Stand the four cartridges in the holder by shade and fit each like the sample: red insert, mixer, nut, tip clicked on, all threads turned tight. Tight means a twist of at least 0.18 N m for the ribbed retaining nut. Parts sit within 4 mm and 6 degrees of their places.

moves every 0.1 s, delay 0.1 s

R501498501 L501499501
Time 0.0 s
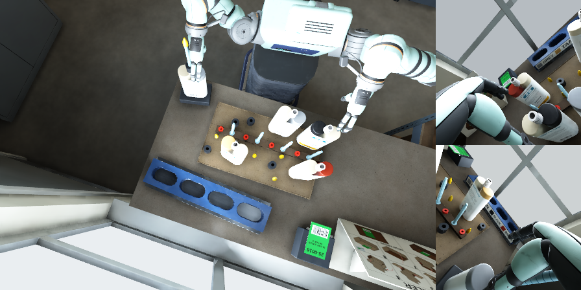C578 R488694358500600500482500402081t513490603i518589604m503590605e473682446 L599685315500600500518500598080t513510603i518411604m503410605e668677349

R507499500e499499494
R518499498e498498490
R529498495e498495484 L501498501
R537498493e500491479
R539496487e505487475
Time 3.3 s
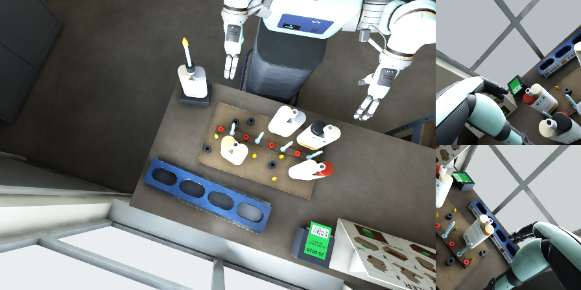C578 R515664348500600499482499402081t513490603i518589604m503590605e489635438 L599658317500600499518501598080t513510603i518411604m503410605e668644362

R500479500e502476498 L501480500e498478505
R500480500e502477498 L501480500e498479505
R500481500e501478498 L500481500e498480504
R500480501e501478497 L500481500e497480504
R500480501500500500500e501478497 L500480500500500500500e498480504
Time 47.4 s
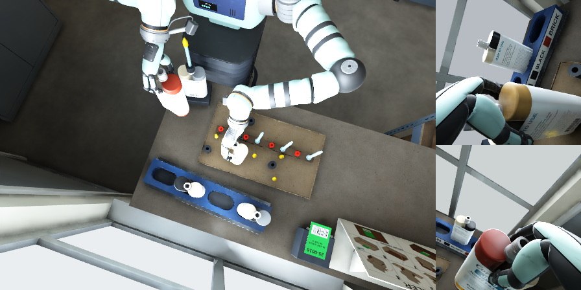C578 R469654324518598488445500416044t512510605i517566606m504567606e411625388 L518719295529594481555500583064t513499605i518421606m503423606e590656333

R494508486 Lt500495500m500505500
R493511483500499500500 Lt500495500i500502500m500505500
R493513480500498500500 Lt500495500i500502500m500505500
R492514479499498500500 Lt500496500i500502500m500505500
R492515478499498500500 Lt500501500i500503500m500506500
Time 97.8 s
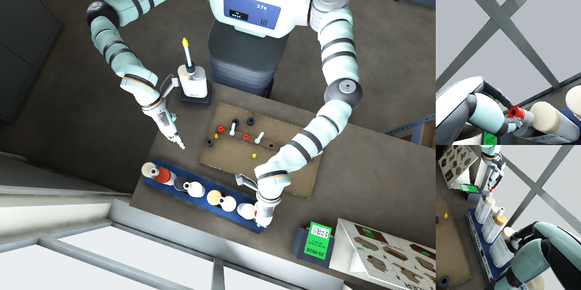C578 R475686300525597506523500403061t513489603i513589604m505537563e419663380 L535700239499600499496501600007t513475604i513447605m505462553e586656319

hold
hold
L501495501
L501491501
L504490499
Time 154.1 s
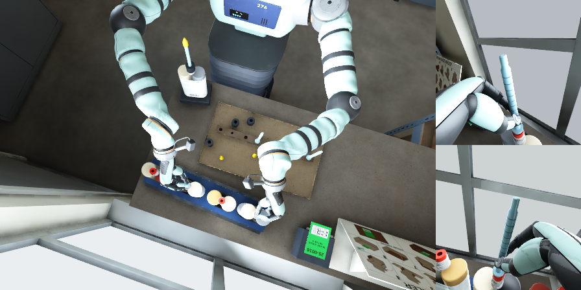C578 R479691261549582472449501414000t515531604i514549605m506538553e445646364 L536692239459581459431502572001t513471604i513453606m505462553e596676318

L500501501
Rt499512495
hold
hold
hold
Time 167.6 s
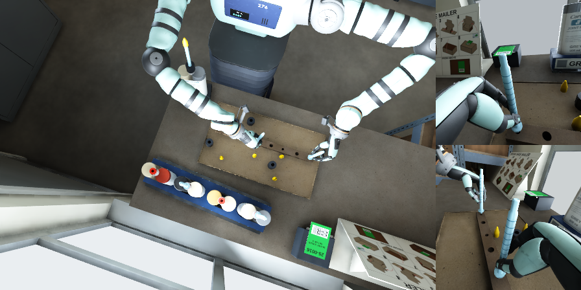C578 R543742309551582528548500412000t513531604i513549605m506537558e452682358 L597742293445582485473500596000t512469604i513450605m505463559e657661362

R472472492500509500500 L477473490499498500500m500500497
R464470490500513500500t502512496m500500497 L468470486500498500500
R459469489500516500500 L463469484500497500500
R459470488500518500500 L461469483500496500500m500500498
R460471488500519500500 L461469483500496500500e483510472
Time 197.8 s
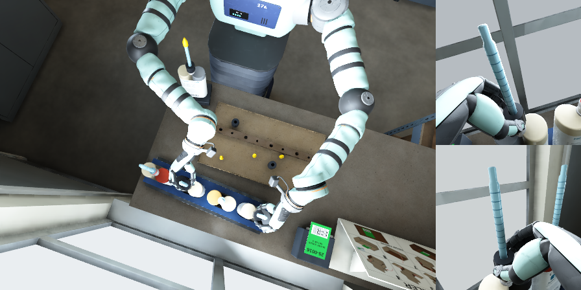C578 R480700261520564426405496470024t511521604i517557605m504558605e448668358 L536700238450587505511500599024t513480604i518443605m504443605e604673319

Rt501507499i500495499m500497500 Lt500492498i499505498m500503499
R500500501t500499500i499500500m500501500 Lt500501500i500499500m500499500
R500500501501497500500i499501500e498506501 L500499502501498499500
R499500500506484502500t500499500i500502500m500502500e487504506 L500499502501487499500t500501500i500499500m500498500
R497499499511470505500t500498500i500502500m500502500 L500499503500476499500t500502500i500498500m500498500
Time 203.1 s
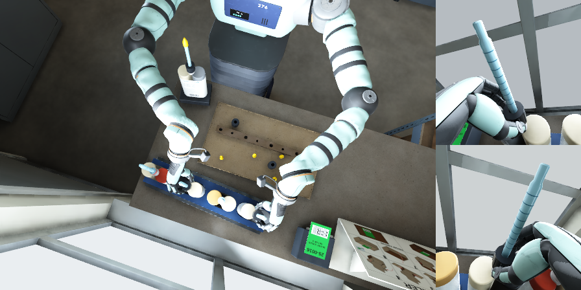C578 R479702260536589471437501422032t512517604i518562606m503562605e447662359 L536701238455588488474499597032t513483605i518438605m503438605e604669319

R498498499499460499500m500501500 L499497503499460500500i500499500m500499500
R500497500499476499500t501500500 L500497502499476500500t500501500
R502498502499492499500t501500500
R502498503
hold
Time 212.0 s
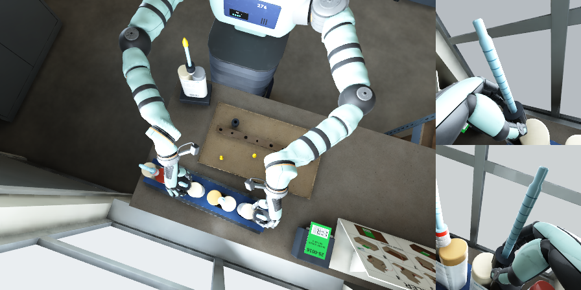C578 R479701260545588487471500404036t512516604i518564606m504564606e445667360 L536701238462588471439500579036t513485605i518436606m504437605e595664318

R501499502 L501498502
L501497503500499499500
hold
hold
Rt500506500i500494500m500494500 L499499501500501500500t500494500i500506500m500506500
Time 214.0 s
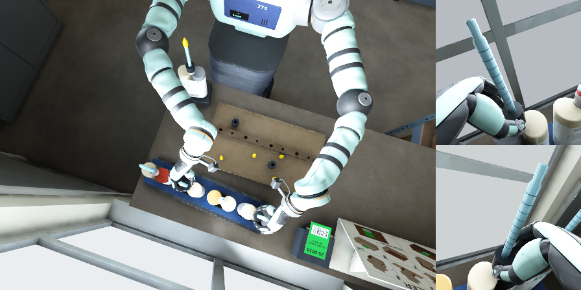C578 R479702260518588457408500461024t511521604i518557605m503558605e459657356 L536702237454588510523500597024t514480604i518443605m503444605e601671319

hold
Rt504519495
Lt499486497
L501497502
L501496503
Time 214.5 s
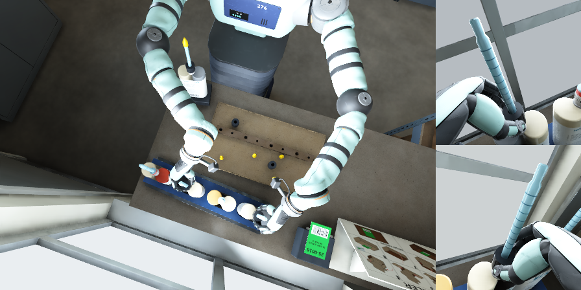C578 R479702260518588457408500461024t512521604i518557605m503558605e459657356 L536702237454588510523500597024t514481604i518443605m504444605e601671319

hold
hold
Rt503514496i499491497m501494498 Lt500489498i499505499m500503499
R500497503500499500500t501505499i500497499m500498499 Lt500496500i500502500m500501500
Rt500499500i500501500m500501500 Lt500501500i500499500m500499500
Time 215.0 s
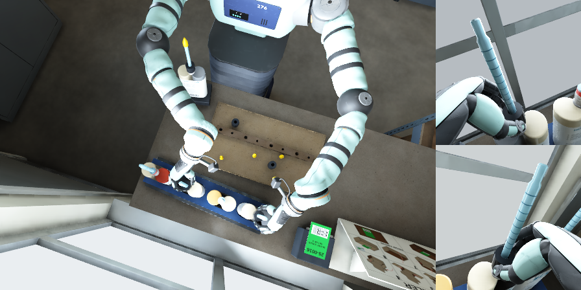C578 R480702260518588457408500461024t512521604i518557605m503558605e459657356 L536702237454588510522500597025t513481605i518443605m504443605e602671319

R500497503500497500500t500499500i500501500m500501500 L500497502500497500500t500501500m500499500
R499497502500485500500t500498500i500501500m500502500 L501498503500484499500t500502500i500498500m500498500
R498498501500470500500t500498500i500502500m500502500 L501498505500470499500t500502500i500498500m500498500
R497500501500459499500t500495500i500504500m500504500 L499499507500460500500t500504500i500496500m500496500
R496500500500454499500t501496500i499504500 L498499506500454500500t500502500
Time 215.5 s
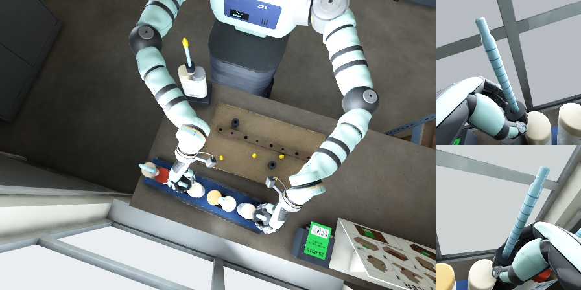C578 R480701260531589465425500434031t512518604i519561605m503561606e448659359 L537702238454589496491500600031t513484605i518440605m504441605e605666319

R496499499499455499500m501502500 L497498504500455500500
R497498499499461499500i499501500 L497498504499460500500m500498500
R499499500499476499500 L499498503499476500500i500499500
hold
Ri500499500
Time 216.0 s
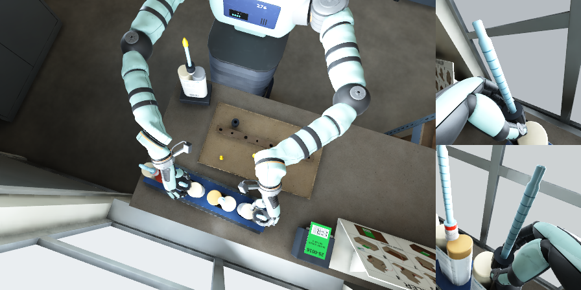C578 R479702260546588490479500402037t513515604i517564605m503564606e445668360 L536701238465588468434501575036t513486605i518437605m504437605e595662318

Lt499499500
hold
hold
R499499501 L498500501
hold
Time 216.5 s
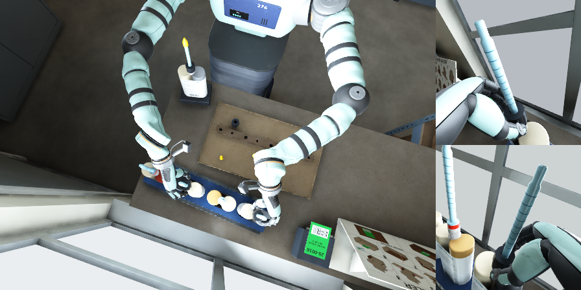C578 R479702260546588490479500402036t513515604i517563605m503564606e445668360 L536701238465588468434500575035t512485605i518437605m504437605e594663318

R500499502
L500499502
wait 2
Rt500506500i500494500m500494500 Lt500494500i500506500m500506500
Rt500511500i500489500m500489500 Li500511500m500511500
Rt500505499i500497499m500498499 Lt500494500i500505500m500505500
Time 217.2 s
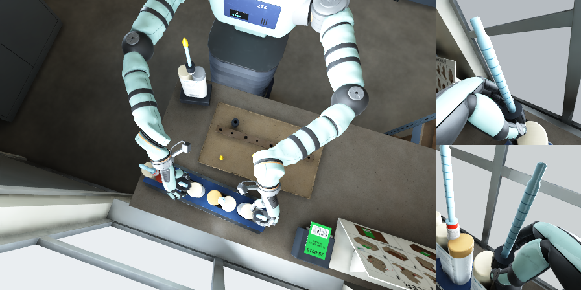C578 R479702260546588490479500402030t513518604i517560606m503561606e445668360 L536702238465588468434500575029t512482605i518440605m504440605e594663318

Rt501510498i500494498m500498499 Lt500498500
Rt502517495i500490497m500497498 Lt501490498i499504499m500501499
R500498502500503501500t502518495i500489497m500495498 L500498502500503500500t502483495i499510497m500505498
R501498503500516501500t502518495i499487497m500494498 L501498501500515500500t502479493i499513496m500507497
R502498504500530500500e499479503 L502498500501530500500t502481494
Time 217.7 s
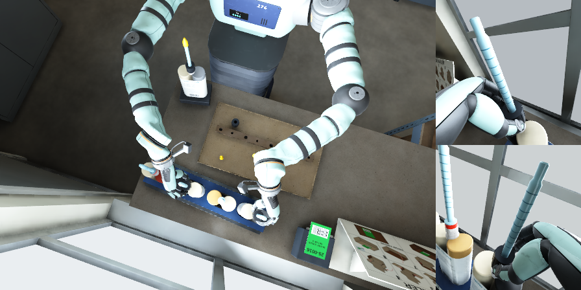C578 R479702260544588485469500405024t512521604i518558605m503558605e444666360 L536702238462588472441500581024t513479604i518442605m504442605e597663318

R502498505500541500500e511475497 L502498499501541500500
R502498505500547500500e526480491 L502498499500546501500
R503498504499545500500e537487487 L502498498499545501500
R502498504499539500500 L501498498499539501500
R501498503500524500500 L500498500499524501500
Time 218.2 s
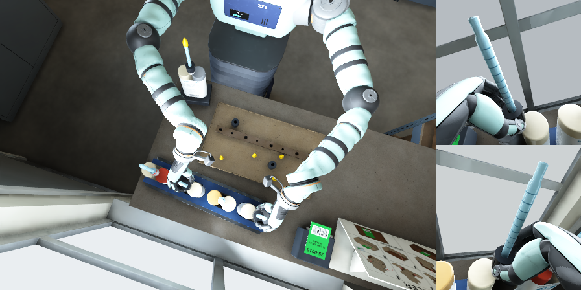C578 R479702260524588459414500448024t512521604i517558605m503557605e452656358 L536702238454589505509499600024t513479604i518442605m503443605e604668319

R500498503
hold
Lt500482494
hold
hold
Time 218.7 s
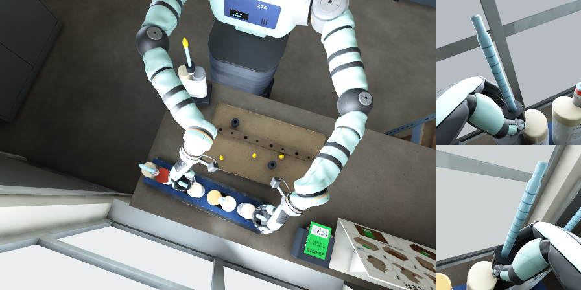C578 R479702261518588457408500461024t512521604i517558605m503557605e459656356 L536702238454588510523500597024t513479604i518442605m503443605e602671319

R500497503 L501497503
L501496503
hold
hold
Rt503513497i500490497m500496499 Lt500486497i500510498m500504499
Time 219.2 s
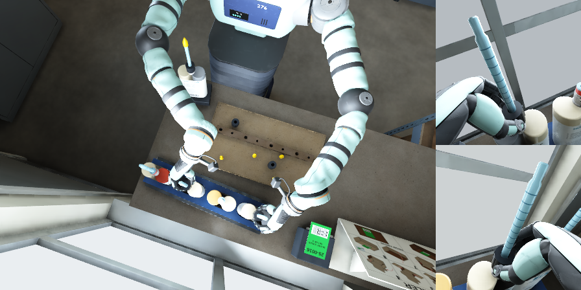C578 R479702261518588457408500461024t512521604i517558605m503557605e459656356 L536702238454588510523500597024t513479604i518442605m503443605e602671319

Rt501505499i500497499m500499500 Lt500495499i500503499m500501499
Rt500499500i500501500m500501500 Lt500501500i500499500m500499500
R500498503500498500500t500499500i500501500m500501500 L501497503500497500500t500501500m500499500
R499498502498486499500t500498500i500501500m500502500 L501497503500484499500t500501500i500498500m500498500
R498499502496473497500t500498500i500502500m500502500 L500498504500470499500t500502500i500498500m500497500
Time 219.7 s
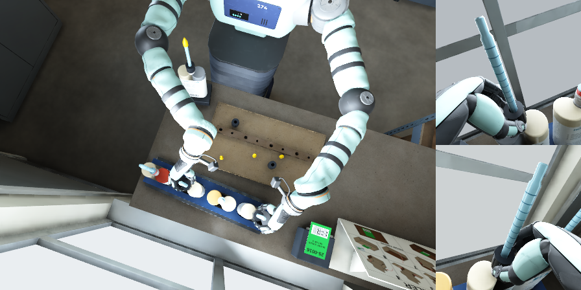C578 R480702261522588458412500453028t512519604i517561606m503560605e455656357 L537702238454588506512500599028t513481605i518440606m503441605e604669319

R496499502496463496500t500496500i500503500m500504500 L498498506500460500500t500504500i500496500m500496500
R496500500497457495500m500503499 L497498506500454500500
R497499499497458495500 L497498504500455500500i500498500m500498500e470487496
R496498498496464495500i500501500m501500500 L498498503499460500500e464491496
R498498499497479496500t501499500 L500498502499476500500m500499500
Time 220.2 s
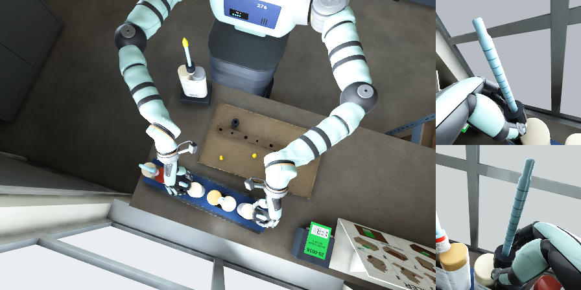C578 R479702260552583481465501406035t512516604i517564606m503564604e441666362 L536702238463588471439500579035t513485605i518436606m503437605e596661318

hold
Ri500500499
L502497503500499500500
L500498502
hold
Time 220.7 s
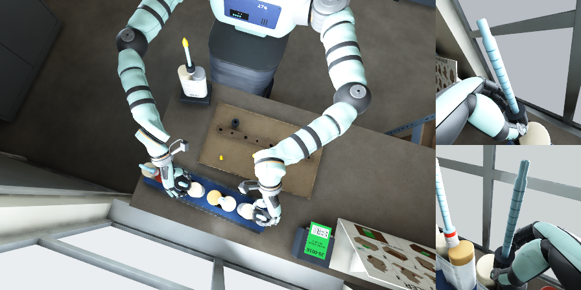C578 R479702260555582483470500405036t513515604i518564605m504563605e440667362 L537701239465588468433500574036t513485605i518436606m503436605e594661318

Rm500501500
hold
hold
R501498502 L500499502
hold
L500499501
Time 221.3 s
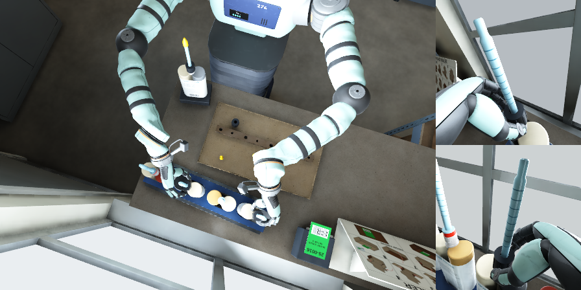C578 R479702260555582483470500405036t513515604i518564605m504564605e441667362 L536702238465588468433500574036t513485605i518436606m503436605e594661318

hold
hold
Rt500505500i500496500m500495500 Lt500494500i500506500m500505500
Rt500511500i500490500m500489500 L500498502500501500500t500489500i500511500m500511500
Ri500490500 Lt500495499i500503499m500501500
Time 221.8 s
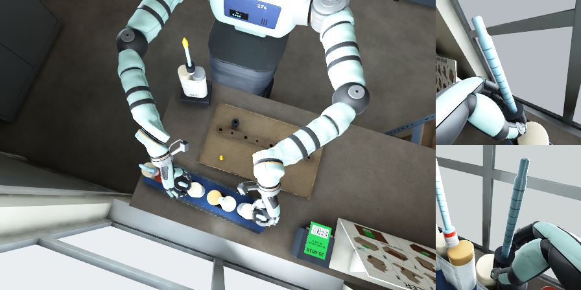C578 R479702260555582483470500405031t513518604i518562605m504561605e441667362 L536702238465588468433500574030t513482605i518439606m503439605e594661318

Rt500504499i500499500m500500499 Lt501490497i499505498m500501499
Rt501511497i500497499m500499498 Lt502483495i499510497m500502498
R501499502500503500500t502518494i500492497m500496497 L501498501500502500500t502483495i499511497
R501498503500516500500t501514496i500493498m500496499 L502498500500515500500t501483495i500513497m500505499
R502499504500530500500t501511497i499492498m500494499 L503498499500530500500t501483495
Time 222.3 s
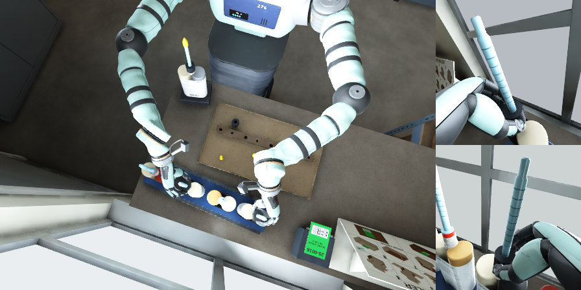C578 R479702260553582478460500408024t513522604i518559605m504560605e440665362 L536702238462588472441500581024t513478604i518441605m503442604e597662318

R503499505500539500500t501512497 L503498499500540500500
R503498504500545500500t501513497i499491498e528482488 L503499498500545500500
R503498503500545500500t501515496i500490498m500493498e540487484 L502498497500545500500
R503498503500540500500t502517495i500489497m500492498 L501498497499540501500
R502498503500525500500 L500498499499525502500
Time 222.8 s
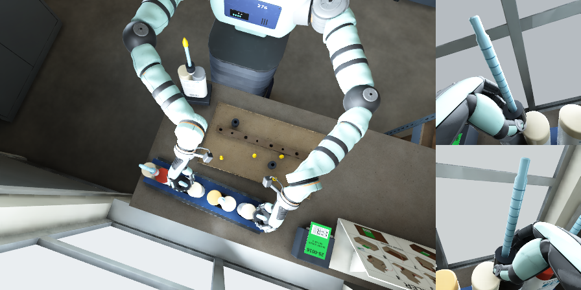C578 R480702260523582447408500461024t512522604i518558605m503559605e454656357 L536702237454589507514500599023t513479604i518442605m503443604e603669319

R500498503500510500500 L499498502499510501500
Rt502515496i499491498m500494498
Rt502512497i499493498m500495498
R500498502
hold
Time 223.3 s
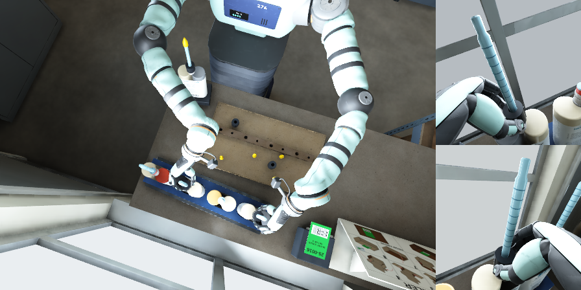C578 R480702260518582445405500469024t512522604i518558605m503559605e457656356 L536702238454588510523500597023t513479604i518442605m503443604e602670319

L500497502
hold
L500497502
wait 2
Rt501509498i500494499m501496499 L500497502500499500500t501486496i499510497m501503499
Rt500504500i500498500m500498500 Lt500495499i500504499m500501500
Rt500499500i500501500m500501500 Lt500501500i500499500m500499500
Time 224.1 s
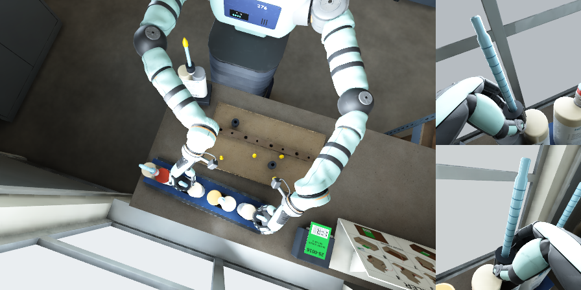C578 R480702260518582445405500469025t512521604i518559605m503559605e457656356 L536702237454588510522500598024t513479604i518442605m503443605e602670319

R500498502500497500500t500499500i500501500 L500497503500498500500t500501500i500499500
R499498502500484500500t500498500i500502500m500502500 L500497504500485499500t500501500i500498500m500498500
R497499501500470500500t500498500i500502500m500502500 L500498505500470499500t500501500i500498500m500497500
R495500501500460500500t500497500i500502500m500503500 L498498506500460500500t500503500i500496500m500496500
R495499500500455499500i500502500 L497498505500456500500t500503500i500497500
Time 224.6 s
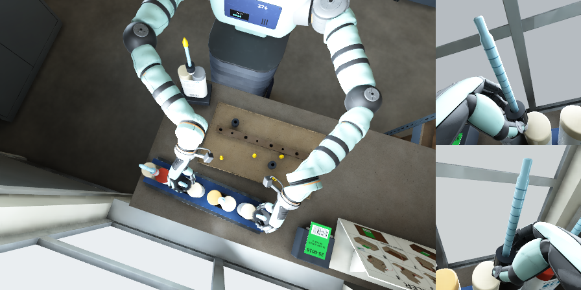C578 R480702260533582454419500441031t512519604i518562605m503563605e449657359 L537702238454589496491500600030t513482604i519439605m503440605e605666319

R496498499500456499500t500497500i500501500 L497498504500456500500m500498500
R497498498499460499500m500499500 L498499503499460500500m500498500e465491497
R498498499499475499500t501498500m500499500 L499499503499474500500i499500500
R499498501499491499500
R502498502
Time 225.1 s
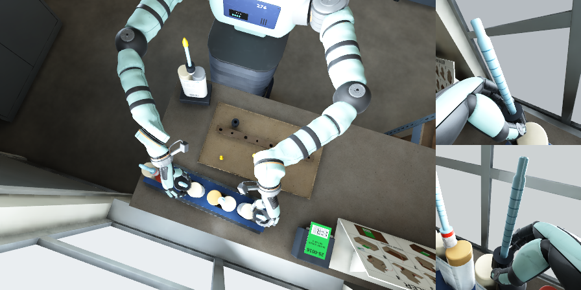C578 R479702260555582483470500405035t512516604i518563605m503563605e441666362 L536702238465588468434501575035t512484604i518436605m503437605e594660318

hold
hold
hold
R499499502 L499499501
L499500501
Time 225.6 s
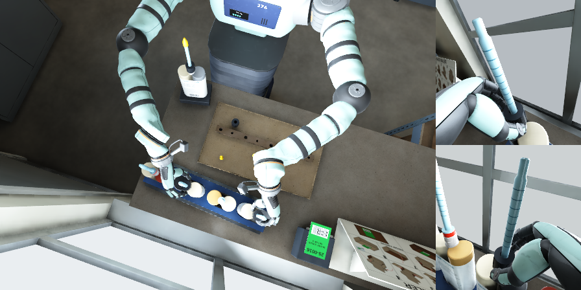C578 R479702260555582483470500405035t513515604i518563605m503563605e441667362 L536702238465588468433500575035t512484604i518436605m503437605e593660318

hold
hold
hold
Rt500505500i500495500m500495500 Lt500495500i500505500m500504500
Rt500511500i500490500m500490500 Lt500490500i500511500m500510500
Rt500505500i500498500m500498500 Lt500497500i500502500m500500501
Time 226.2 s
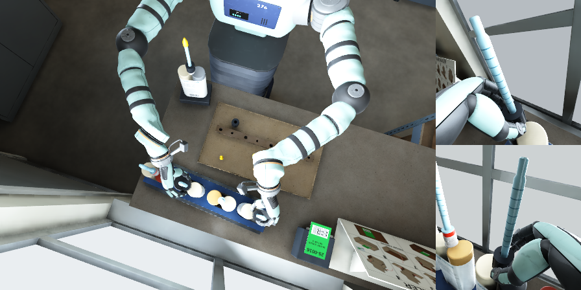C578 R479702260555582483470500405027t513519605i518559605m503559606e441667362 L536702238465588468433500575027t513481604i518441606m503441605e593660318

Rt501510498i500495499m500498499 Lt501493499i500503499m501500500
Rt501517495i499491497m500495497 Lt501486496i500507497m501501498
R500499502500503500500t501517495i499489497 L501498501500503500500t502482495i500510497m500504498
R501499503500516501500t501518495i499487497m501492498 L502498500500516500500
R502499505500530501500e504473500 L502498500500530500500t501483495i499512497m500506499
R503499505500538500500e515473495 L503499500501539500500
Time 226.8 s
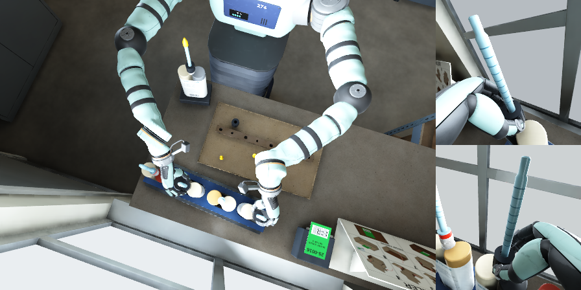C578 R479702260551582474455500411024t513521604i518558605m503558605e441660363 L535702238460588475447500585024t513478604i518442605m503441604e599661319

R503499504500543499500 L503498499500543500500
R502499503499544500500 L502498498499543501500
R503499503500541500500 L501498497499540501500
R502498503500527500500 L500498499499527501500
R501498503500511500500
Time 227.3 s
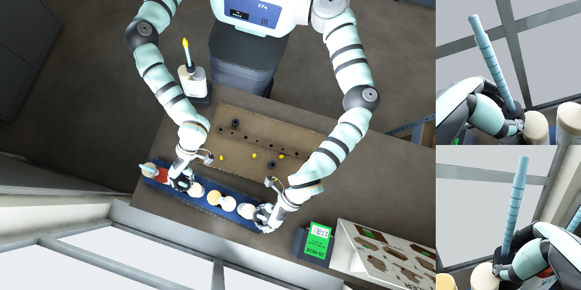C578 R479702260520582446407500464024t512521604i518557605m504558605e457655357 L536702238454588508518500598024t513479604i518442605m503442605e602669319

L499498503500502500500
hold
L500498502
hold
Rt501511497i500493498m500496498 Lt500489497i500507498m500502499
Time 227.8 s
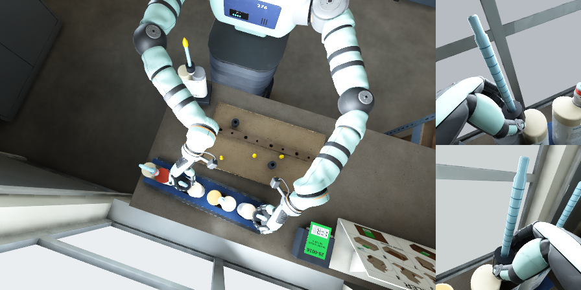C578 R479702261518582445405500469024t512521604i518557605m504558605e458655357 L536702238454588511522500597024t514479604i518442605m503442605e602669319

Rt500502500i500499500m500499500 Lt500498500i500501500m500501500
Rt500499500i500501500m500501500 Lt500501500i500499500m500499500
Rt500499500i500501500m500501500 Lt500501500i500499500m500498500
R499499502500494500500t500498500i500502500m500502500 L500498502500494500500t500501500i500498500m500498500
R498499501500480500500t500498500i500502500m500502500 L500498503500480500500t500502500i500497500m500497500
R497498500500467500500t500495500i500504500m500505500e467503512 L500497505500467500500t499503500i500497500
R496498500500458499500t500496500m500503500 L498498506500459500500i500499500
